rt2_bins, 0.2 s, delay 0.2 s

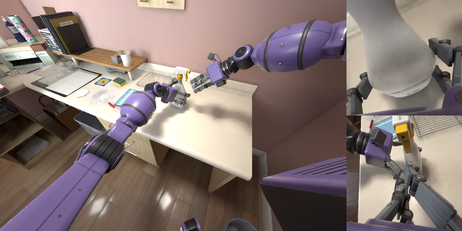R 643 -325 198, 49 51 -71, 38 -85 -36, 0. L 737 -286 78, 33 -74 -58, -91 -41 0, 102. Camera 186 -28 561, 62 -23 -75, -35 -94 0

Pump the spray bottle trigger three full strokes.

0 128 128 128 128 128 128 255 128 128 128 128 128 128 72
